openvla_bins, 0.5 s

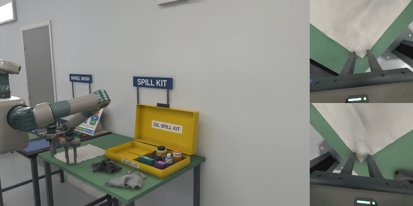R -578 412 1781, 1 99 16, 100 -2 5, 40. L -769 387 1952, 2 99 16, 6 16 -99, 40. Base. Camera 697, -1 -99 -16

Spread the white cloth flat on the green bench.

128 123 126 128 128 128 80 127 123 127 128 128 128 80 128 128 128
